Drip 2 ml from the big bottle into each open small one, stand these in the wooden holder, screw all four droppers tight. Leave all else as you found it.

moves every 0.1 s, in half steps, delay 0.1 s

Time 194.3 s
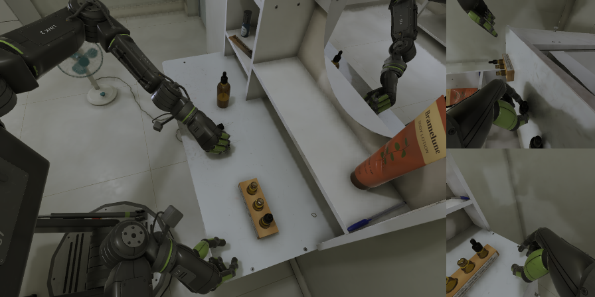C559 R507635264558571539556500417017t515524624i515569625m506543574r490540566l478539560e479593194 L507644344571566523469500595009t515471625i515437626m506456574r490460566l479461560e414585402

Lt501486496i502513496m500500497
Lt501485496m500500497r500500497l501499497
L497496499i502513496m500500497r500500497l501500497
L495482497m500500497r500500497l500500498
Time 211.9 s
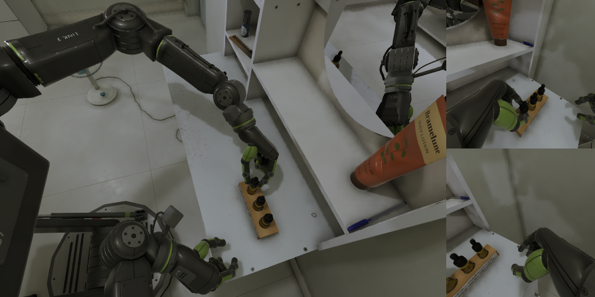C559 R507635263558571540556500417017t515524624i515569625m506543574r490540566l478539560e479593194 L526627306487576436402501522008t515471624i515439625m507455563r490457556l478458551e445578382

Lt500485495i502513496
hold
hold
hold
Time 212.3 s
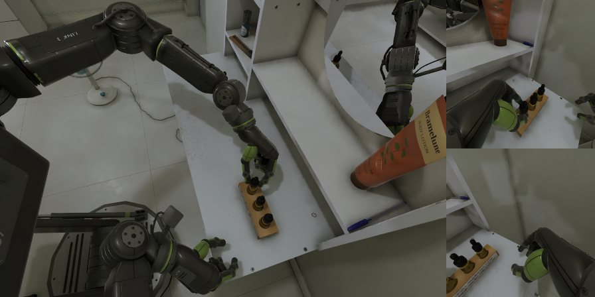C559 R507635263558571540556500417017t515524624i515569625m506543574r490540566l478539560e479593194 L526627306486576436402501522008t515470624i515439626m507455563r490457556l478458551e445578382

hold
hold
hold
hold
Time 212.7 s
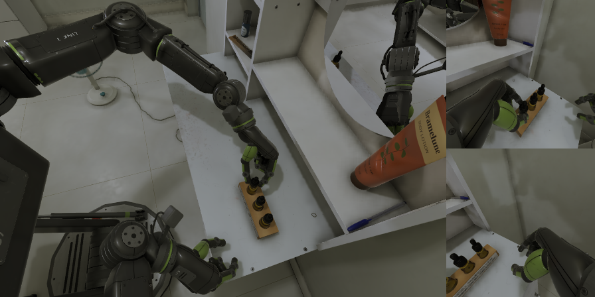C559 R507635263558571540556500417017t515524624i515569625m506543574r490540566l478539560e479593194 L526627306486576436402501522007t514470624i515439626m507455563r490457556l478458551e445578382

hold
hold
hold
hold
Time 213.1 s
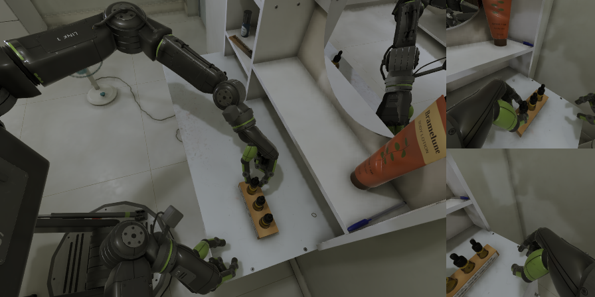C559 R507635263558571540556500417017t515524624i515569625m506543574r490540566l478539560e479593194 L526627306486576436402501522007t514470624i515439626m507455563r490457556l478458551e445578382

L500500500497500499500
L500502500
L500506500498500501500
L499506498498500501500
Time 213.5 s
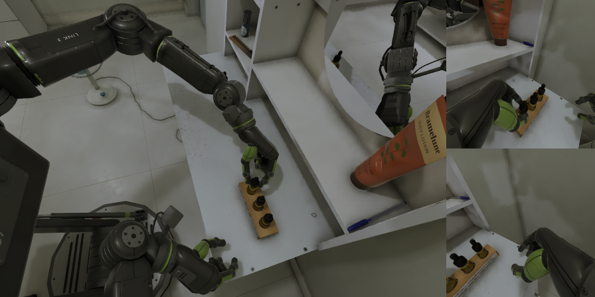C559 R507635263558571540556500417017t515524624i515569625m506543574r490540566l478539560e479593194 L526628306487575435402502522007t514470624i515439626m507455563r490457556l478458551e445579382

L497506499498500501500
L497504499t502486496i502515495
hold
hold
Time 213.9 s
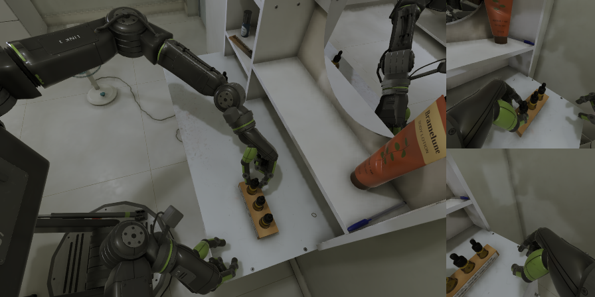C559 R507635263558571540556500417017t515524624i515569625m506543574r490540566l478539560e479593194 L526630306486574434402501522008t515470624i515439626m507455563r490457556l478458551e445581381

hold
Lt501488497i502512497
Lt501496499i501505499
Lt500501500i500499500
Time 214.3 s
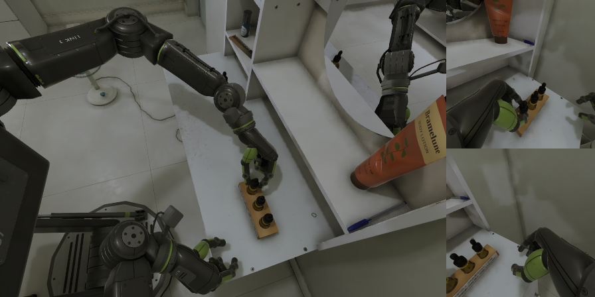C559 R507635263558571540556500417017t515524624i515569625m506543574r490540566l478539560e479593194 L526630306486574434402501522008t515470624i515438626m507455563r490457556l478458551e445581381

Lt500503500i500497500
Lt500504500i500495500
Lt500508500i500491499m500500502r500501502l500501503
Lt500504500i499494499m499501507r500502506
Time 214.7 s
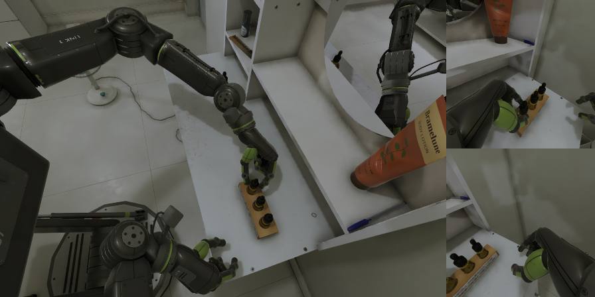C559 R507635263558571540556500417017t515524624i515569625m506543574r490540566l478539560e479593194 L526630306486574434402501522014t515474624i515434626m507455563r490457556l478458551e445581381

Lm499502508r500501504l501503504
Lm500501507r501503504l501502503
Lm500500505r500502504l501501503
Lm500500502
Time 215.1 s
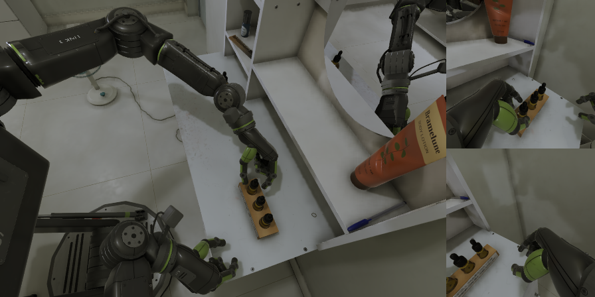C559 R507635263558571540556500417017t515524624i515569625m506543574r490540566l478539560e479593194 L526630306486574434402501522019t515477624i515429625m506457572r490460562l478461556e445581381

Lm500499502r500500502l501500502
L498494501r500500502l500500502
L501474508r500499502e499482503
L503450516
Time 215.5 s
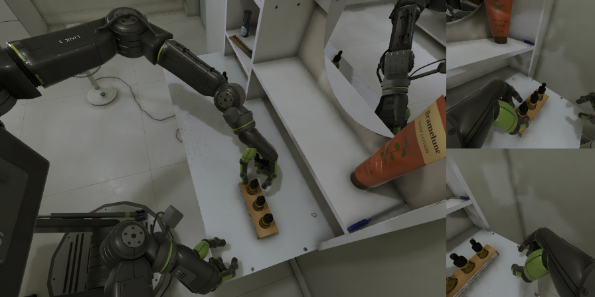C559 R507635263558571540556500417017t515524624i515569625m506543574r490540566l478539560e479593194 L526629306486574434402501522019t515477624i515429625m507457574r490461565l479461559e445581382

L502442518
L501448515
L501468508
hold
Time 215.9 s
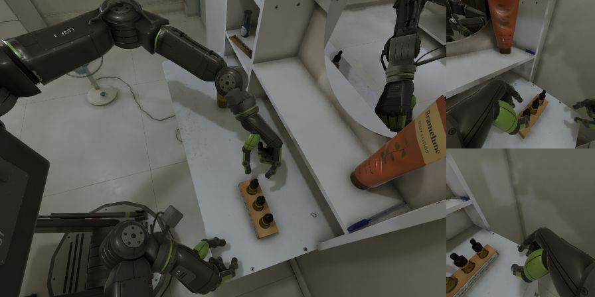C559 R507635264559571540556500417017t515524624i515569625m506543574r490540566l478539560e479593194 L527618310487574434402502522019t515477624i515429625m507456574r490460566l478461559e444575383

hold
hold
hold
Lt500501501i500499501
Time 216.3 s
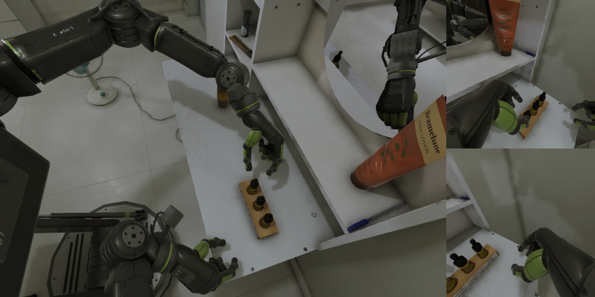C559 R507635263558571540556500417017t515524624i515569625m506543574r490540566l478539560e479593194 L527618310486574434402501522019t515477624i515429625m507456574r490460566l478461559e444575383

Lt500507502i501491502m499500510
Lt500519502i503480502m498493529
Lt500528499i506473499m497460546
Lt500526497i506478497m500447538
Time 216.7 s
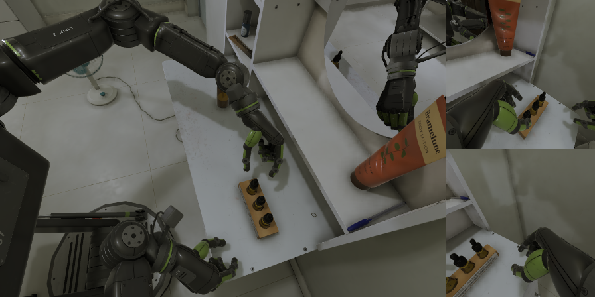C559 R507635263558571540556500417017t515524624i515569625m506543574r490540566l478539560e479593194 L527618310486574434402501522043t515491626i517412628m505453597r490460566l478461559e444575383

Li506487497m501451518
Lm503472502
hold
hold
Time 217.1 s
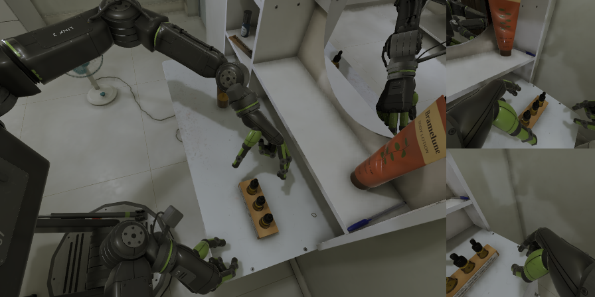C559 R507635263558571540556500417017t515524624i515569625m506543574r490540566l478539560e479593194 L527618310486574434402501522096t515511623i523395624m505398626r490460566l478461559e444575383

hold
hold
hold
hold
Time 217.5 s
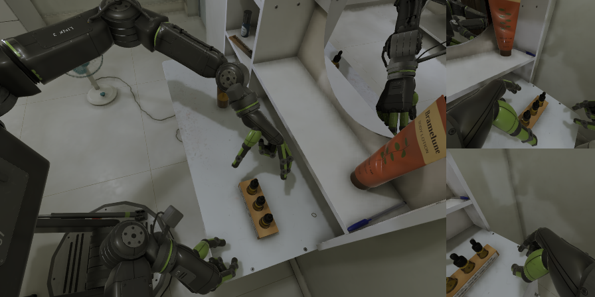C559 R507635263558571540556500417017t515524624i515569625m506543574r490540566l478539560e479593194 L527618310486574434402501522096t515512623i524395624m506394625r490460566l478461559e444575383

hold
hold
hold
hold
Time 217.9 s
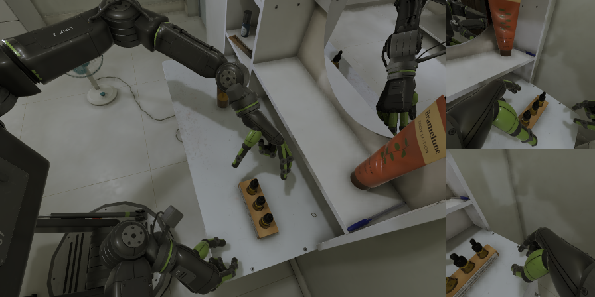C559 R507635263558571540556500417017t515524624i515569625m506543574r490540566l478539560e479593194 L527618310486574434402501522096t515512623i524395624m506394625r490460566l478461559e444575383

hold
R508500510503506495500t500502500e508492518 L499498490507490502500t500494501i500509501m500508500
R517504520505512490500t501506499i501496499m500500499r500500499l501500499e515486539 L499498479515478506500t500489501i500516501m500513500
R525506530508514487500t500501500i500501500m499500500r500500499e518486553 L500496470522468507500t500485501i500514501m500513501
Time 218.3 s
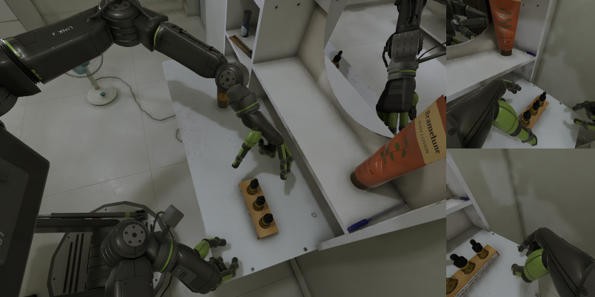C559 R508635264560570539555500416017t515524624i515569625m506543574r490540566l478539560e480593196 L527618309488575435402500519096t515510624i524398625m506396625r490460566l478461559e444572383

R531506534509518484500i499501500r500499500e517488564 L500498464525462511500t500488500i500512500m500512500e524366422
R534506537511520482500i499502501r500500501e516488571 L502496461527460510500t500489500i500512500m500512500
R534508539511520482500e511490576 L505496465529458511500t500487500i500511500m500512500e519376365
R532508538509520482500t500499500m501500500e506490574 L505496465531454511500t500488500i500512500m500512500e518422373
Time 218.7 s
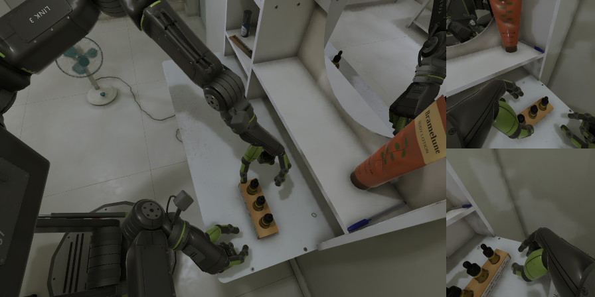C559 R516637273575557534542500409016t515526624i515569625m506543574r490540566l479539559e484589214 L528618301498586449401492489059t515492624i524419626m506416625r490460566l478461559e449539359

R525504531508516485500e504490562 L505496460533450510500t500490500i500511500m500512500e522470396
R518502521505510490500e501490542 L506498456533450510500t500491500i500506500m500505500e530506409
L505500452532452512500t500497500i500503500m500505500e538532413
L507498451532452512500t500497500m500504500e541548408
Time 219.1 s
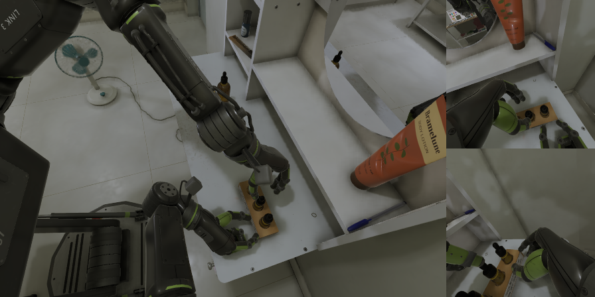C559 R522638278583548528532500405017t515525624i515569626m507543574r490540567l479539559e485588224 L530618293505596472413491452034t515478625i524430626m506428625r490460566l478461559e455538339

L505500452532452512500t500497499i500503499m500502499e538564400
L504500454529456511500t501486497i499507498m500506498r500500498l501499498e530574401
L500502464522464509500t500497500i500501500m500502500r500500499l501500500e519570413
L497502480513478506500t501491498i500503499m500505499r500500498l500500499e511548439
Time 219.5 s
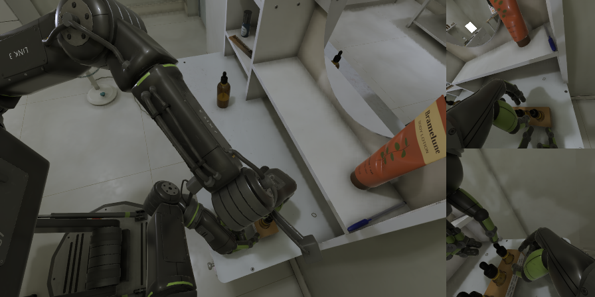C559 R522638278583549528532500405017t515525624i515569626m507543574r490540567l479539559e485588223 L532618284502600495435498424020t515470623i523435624m506433624r490460565l479461558e461552318

L497500492505490503500t500506501i501496501m500497501r500500501l500500501e504524473
Lm500497501
L497498503500500500500
Li500499500
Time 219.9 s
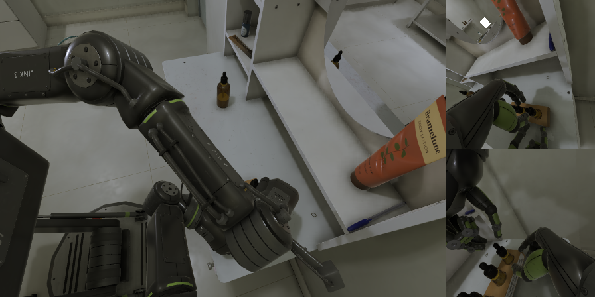C559 R522638278583549528532500405017t515525624i515569626m507543574r490540567l479539559e485587223 L532619283501600500441500420025t515473624i524432625m506432625r490460566l479461559e461554315

L498498501
hold
R499498503
hold
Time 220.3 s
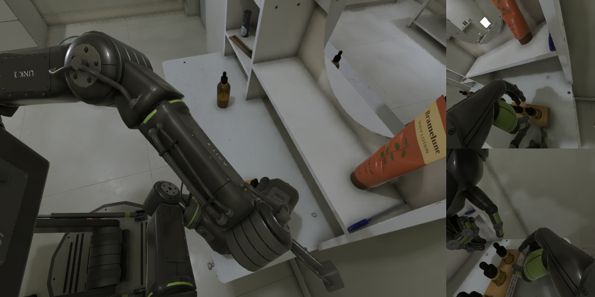C559 R522638278583549528532500405017t515525624i515569626m507543574r490540567l479539559e485587224 L532619283500600500440500420029t515475624i524432625m506431625r490460566l479461559e461554315

hold
hold
hold
hold
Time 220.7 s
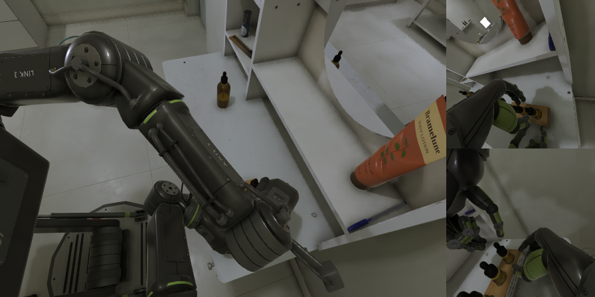C559 R522638278583549528532500405017t515525624i515569626m507543574r490540567l479539559e485588224 L532619283500600500440500420029t515475624i524432625m506431625r490460566l479461559e461554315

hold
hold
hold
hold
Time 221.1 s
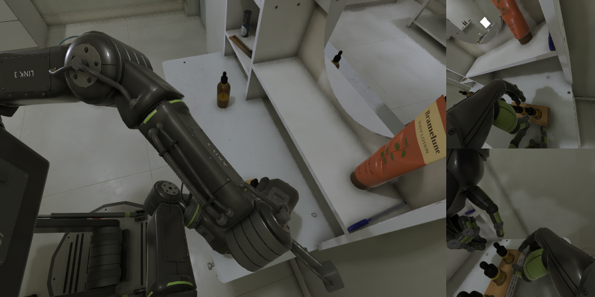C559 R522638278583549528532500405017t515525624i515569626m507543574r490540567l479539559e485588224 L532619283500600500440500420029t515475624i524432625m506431625r490460566l479461559e461554315

hold
hold
hold
R503498503 L498502501
